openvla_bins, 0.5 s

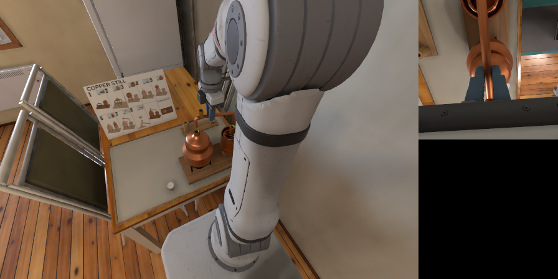R 5 -91 659, 0 65 76, 42 69 -59, 11. Camera 772, 0 -64 -77

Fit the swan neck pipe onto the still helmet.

127 134 136 126 129 127 0
